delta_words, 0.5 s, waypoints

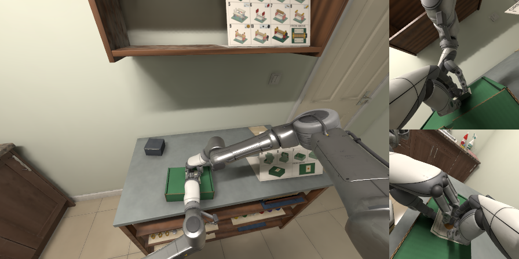R 1 621 426, 6 100 -1, -99 6 12, 11, tips 16 36 134, 24 63 135, 7 64 135, -11 65 131. L -6 615 381, -7 71 70, 7 71 -70, 11, tips 16 -37 134, 25 -64 135, 7 -64 135, -11 -64 131. Base. Camera 716, 0 59 81, 100 0 0

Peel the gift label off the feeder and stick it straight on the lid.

R right 2 down 7 tipright 1 open 9i502511503m500506503r500500500 L up 2 away 3 tipaway 0 open 10t499508501i500497500m500498501r500497500 B500500500
